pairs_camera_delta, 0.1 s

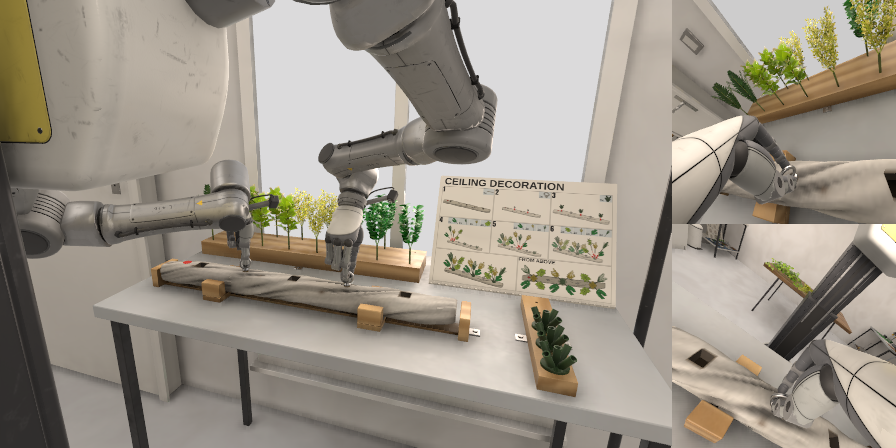R 26 111 870, 0 96 27, -37 25 -89, 2, tips 16 37 134, 17 63 136, 7 47 80, -11 43 71. L -219 85 955, 1 96 28, 22 27 -94, 1, tips 16 -38 134, 17 -63 135, 7 -47 80, -11 -44 71. Base. Camera 397, 0 -96 -27

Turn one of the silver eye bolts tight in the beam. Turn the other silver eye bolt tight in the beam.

R: position x=+0 y=+0 z=+0 rotation rx=+0.0 ry=+10.6 rz=+3.1 grip=+1 thumb thumb_x=+0 thumb_y=+0 thumb_z=+0 index index_x=+0 index_y=+0 index_z=+0 middle middle_x=+0 middle_y=+0 middle_z=+0 ring ring_x=+0 ring_y=+0 ring_z=+0 | L: position x=+0 y=+1 z=+0 rotation rx=+0.0 ry=+11.0 rz=+3.2 grip=+1 thumb thumb_x=+0 thumb_y=+0 thumb_z=+0 index index_x=+0 index_y=+0 index_z=+0 middle middle_x=+0 middle_y=+0 middle_z=-1 ring ring_x=+0 ring_y=+0 ring_z=+0 | base forward=+0 left=+0 turn_left=+0.0
